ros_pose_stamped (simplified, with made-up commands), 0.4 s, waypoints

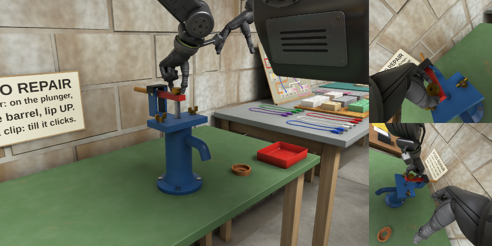R 457 -142 391, 0 1 -100, 66 75 0, 81, tips 13 -10 103, 18 89 104, 3 90 105, -11 90 102, -24 88 86. L 479 52 293, 0 0 -100, -99 -17 0, 21, tips 11 -16 104, 13 -61 105, 6 -38 53, -8 -35 47, -18 -35 43. Base. Camera -193 462 414, 81 -52 -27, -55 -84 -2
right_pose: {position: {x: 0.4569, y: -0.1425, z: 0.3912}, orientation: {x: -0.355, y: -0.935, z: -0.003, w: 0.002}}
right_gripper: {position: 0.0806}
right_thumb: {thumb_x: 0.0126, thumb_y: -0.0104, thumb_z: 0.1033}
right_index: {index_x: 0.0177, index_y: 0.0890, index_z: 0.1043}
right_middle: {middle_x: 0.0033, middle_y: 0.0897, middle_z: 0.1053}
right_ring: {ring_x: -0.0105, ring_y: 0.0900, ring_z: 0.1022}
right_little: {little_x: -0.0237, little_y: 0.0879, little_z: 0.0857}
left_pose: {position: {x: 0.4788, y: 0.0516, z: 0.2934}, orientation: {x: 0.764, y: -0.645, z: -0.003, w: 0.001}}
left_gripper: {position: 0.0206}
left_thumb: {thumb_x: 0.0112, thumb_y: -0.0162, thumb_z: 0.1042}
left_index: {index_x: 0.0128, index_y: -0.0612, index_z: 0.1049}
left_middle: {middle_x: 0.0057, middle_y: -0.0376, middle_z: 0.0532}
left_ring: {ring_x: -0.0080, ring_y: -0.0350, ring_z: 0.0469}
left_little: {little_x: -0.0184, little_y: -0.0354, little_z: 0.0429}
base: {forward: 0.0000, left: 0.0000, turn_left: 0.000}

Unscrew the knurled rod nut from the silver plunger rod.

right_pose: {position: {x: 0.4571, y: -0.1402, z: 0.3916}, orientation: {x: -0.355, y: -0.935, z: -0.002, w: 0.002}}
right_thumb: {thumb_x: 0.0125, thumb_y: -0.0103, thumb_z: 0.1033}
right_index: {index_x: 0.0178, index_y: 0.0890, index_z: 0.1043}
right_ring: {ring_x: -0.0106, ring_y: 0.0899, ring_z: 0.1022}
right_little: {little_x: -0.0237, little_y: 0.0878, little_z: 0.0858}
left_pose: {position: {x: 0.4777, y: 0.0545, z: 0.2935}, orientation: {x: 0.393, y: -0.919, z: 0.000, w: 0.002}}
left_gripper: {position: 0.0227}
left_thumb: {thumb_x: 0.0122, thumb_y: -0.0150, thumb_z: 0.1042}
left_index: {index_x: 0.0128, index_y: -0.0628, index_z: 0.1049}
left_middle: {middle_x: 0.0057, middle_y: -0.0373, middle_z: 0.0590}
left_ring: {ring_x: -0.0080, ring_y: -0.0339, ring_z: 0.0514}
left_little: {little_x: -0.0180, little_y: -0.0331, little_z: 0.0464}
base: {forward: 0.0000, left: -0.0001, turn_left: 0.000}
